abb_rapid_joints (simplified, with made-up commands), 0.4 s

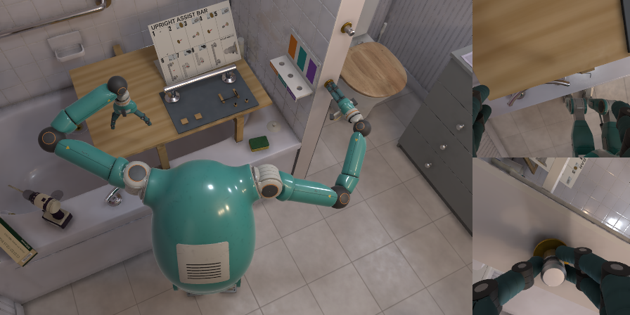R joints 10 62 52 92 -55 48 95, 520 -570 1015, 93 37 2, -21 48 85, 13, tips 0 -16 145, 12 13 146, -12 15 147. L joints 127 99 -69 123 -64 100 -34, 398 292 973, 0 0 -100, 1 -100 0, 126, tips 0 75 145, 12 -74 147, -12 -74 147. Torso joints 340. Base. Camera -623 -63 2329, 52 -5 -85, -6 -100 2
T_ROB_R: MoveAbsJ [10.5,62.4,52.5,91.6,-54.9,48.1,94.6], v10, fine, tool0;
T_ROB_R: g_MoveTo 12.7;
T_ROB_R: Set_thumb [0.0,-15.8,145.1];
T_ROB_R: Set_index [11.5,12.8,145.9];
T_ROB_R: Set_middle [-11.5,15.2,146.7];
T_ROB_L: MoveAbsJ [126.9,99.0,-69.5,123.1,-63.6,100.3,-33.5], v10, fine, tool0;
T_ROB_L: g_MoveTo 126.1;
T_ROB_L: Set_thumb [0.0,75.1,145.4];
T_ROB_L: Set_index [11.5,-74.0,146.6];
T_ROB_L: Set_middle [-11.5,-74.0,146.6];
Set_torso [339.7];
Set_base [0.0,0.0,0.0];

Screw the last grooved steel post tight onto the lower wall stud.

T_ROB_R: MoveAbsJ [0.5,68.4,50.1,91.4,-39.6,40.3,139.6], v100, fine, tool0;
T_ROB_R: g_MoveTo 0.0;
T_ROB_R: Set_thumb [0.0,3.2,136.2];
T_ROB_R: Set_index [11.5,0.7,140.9];
T_ROB_R: Set_middle [-11.5,-1.3,139.9];
Set_base [-0.1,-0.1,0.0];
